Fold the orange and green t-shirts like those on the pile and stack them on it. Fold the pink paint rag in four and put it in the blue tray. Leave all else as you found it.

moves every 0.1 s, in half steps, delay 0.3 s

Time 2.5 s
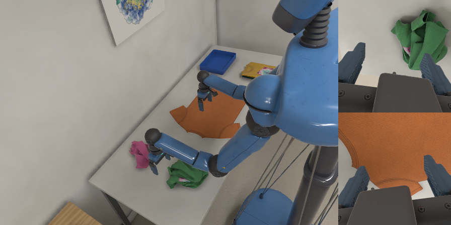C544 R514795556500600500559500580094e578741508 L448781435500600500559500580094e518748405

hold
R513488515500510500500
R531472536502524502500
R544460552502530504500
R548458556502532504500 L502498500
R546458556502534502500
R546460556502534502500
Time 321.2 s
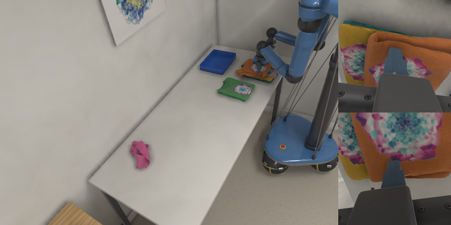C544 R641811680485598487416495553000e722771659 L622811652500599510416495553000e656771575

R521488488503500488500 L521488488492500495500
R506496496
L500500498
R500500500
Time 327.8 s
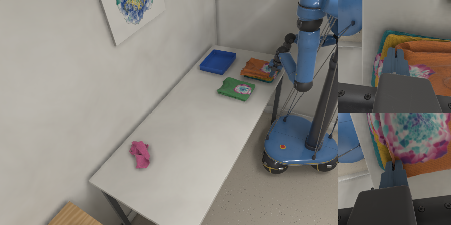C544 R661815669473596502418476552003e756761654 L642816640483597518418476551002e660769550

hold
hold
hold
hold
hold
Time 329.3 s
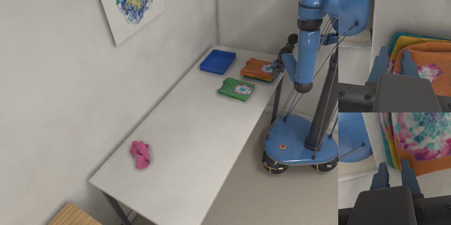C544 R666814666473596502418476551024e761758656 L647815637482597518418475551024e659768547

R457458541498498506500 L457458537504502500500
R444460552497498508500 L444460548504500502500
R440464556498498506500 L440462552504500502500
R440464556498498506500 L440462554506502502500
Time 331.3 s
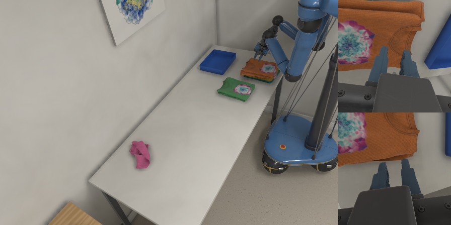C544 R638789692463593496419470551024e721771657 L619789661481594527420469551024e655770578

R475502490496514500500 L475502488498514502500
R453504480490526499500 L454504478496526506500
R444506476488532497500 L442506474495532508500
R444506474488532495500 L440506473497532508500
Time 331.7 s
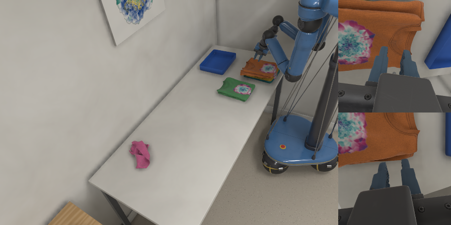C544 R638789691463593497420470553024e720771658 L618789661481594528421469552024e655770578

R444506474488532497500 L442506474497532508500
R446506476488532497500 L444504474495532508500
R446504476488532497500 L442504474495532508500
R444504476488532497500 L442504474495534508500
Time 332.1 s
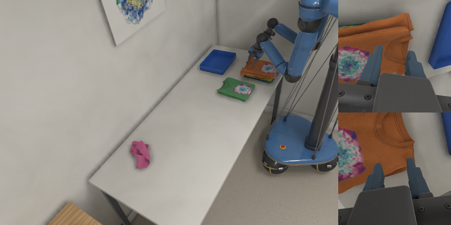C544 R625790686465593497435477572040e712771662 L606790655483594529437466570040e653771577

R444504474488532497500 L442506472495534508500
R446504474488532497500 L442506472495532508500
R446504474488532497500 L444506474495532508500
R446506474488534497500 L444504474495532508500
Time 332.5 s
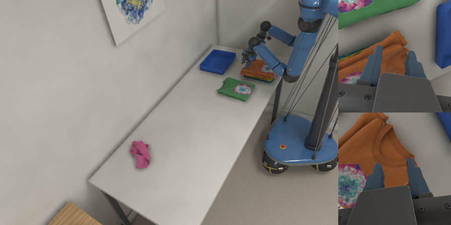C544 R613792681466594498455486588040e702770664 L593792649485594530459466585040e650770578

R446506476488534497500 L442504472495532510500
R446506476488532499500 L444508472495534508500
R448516474488532499500 L446518472495534508500
R452530474488532497500 L450528472495532508500
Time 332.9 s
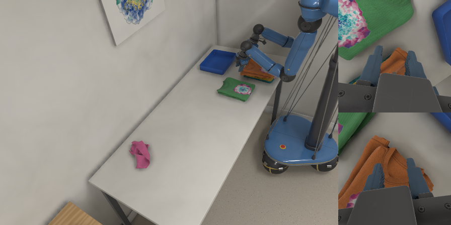C544 R601793675468595498478495598040e691768665 L580793643488594531484467593040e644769580

R456536475488532497500 L454536472495532508500
R458538477488532497500 L456540473495532508500
R458540475488532497500 L454540472497532510500
R456540475488532497500 L454540470497532508500
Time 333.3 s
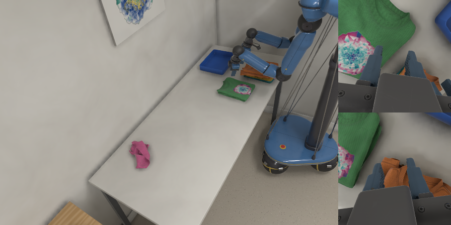C544 R589798669470595497503504600040e682765664 L568798637490595531510470595040e639768581

R456540475488532497500 L454540470495532508500
R456540477488532497500 L454540470495534508500
R456540477488532499500 L454540470495534508500
R460536477488530499500 L458536473495530508500
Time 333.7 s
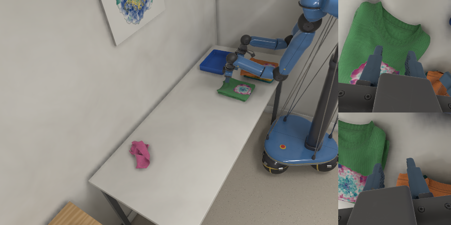C544 R579807664471596496528513595040e674761663 L558807631493595530535474590040e633767581

R477520484492518499500 L473520484498518506500
R494504496498506500500 L492506495
hold
L504498500
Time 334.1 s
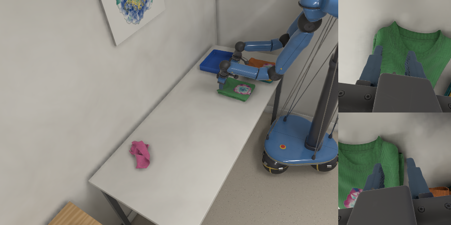C544 R570816659472596494549520585040e666757662 L548816625495596529556479580040e626764581

R502500500
hold
hold
L500498498
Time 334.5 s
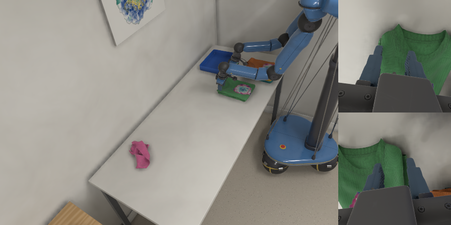C544 R570816659472596494550520584040e666757661 L548816625494596529557479579040e626765581

L502498498
hold
hold
hold
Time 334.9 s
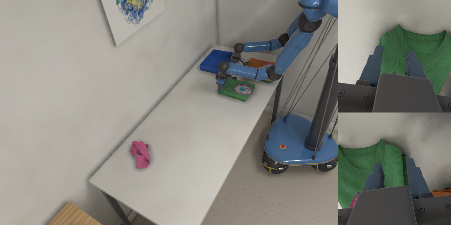C544 R570816659472596494550520584040e666757662 L548816624494596529557479580040e627765581

R500528502494498500500 L494526496502500496500
R502552506490498499500 L493552491505502490500
R502548506492500499500 L495550492503502492500
R500534502494500502500 L496536496500500496500
